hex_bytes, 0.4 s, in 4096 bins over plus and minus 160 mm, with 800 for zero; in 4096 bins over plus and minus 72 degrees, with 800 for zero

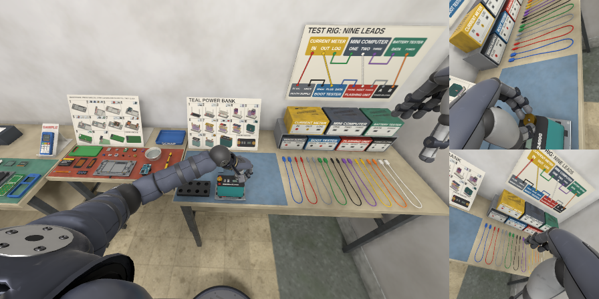R 316 180 223, 0 100 0, 34 0 94, 96, tips 15 -12 123, 21 106 124, 4 106 125, -13 107 122, -28 104 102. L 77 616 429, -1 100 0, -83 -1 -55, 13, tips 15 -33 124, 23 -62 124, 6 -60 125, -10 -41 60, -21 -40 54. Base. Camera 740, 0 71 70, 100 0 0

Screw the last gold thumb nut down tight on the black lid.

8008008008008008000008008008008008008008008008008008008008008008007FC80A8017FE7F3CA3FFB8008008008008008007FF80C7F7800800800800800800800800800
